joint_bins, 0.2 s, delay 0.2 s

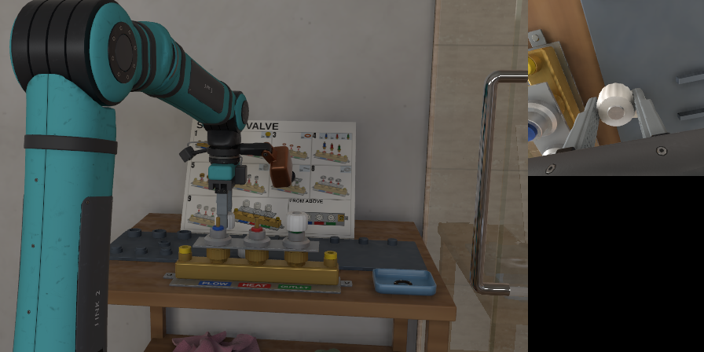R joints 22 4 102 0 74 81, 649 -238 93, 0 0 -100, 97 -23 0, 40. Camera -603 -155 421, 97 -13 -19, -13 -99 1

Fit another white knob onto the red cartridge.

140 118 132 128 134 116 63
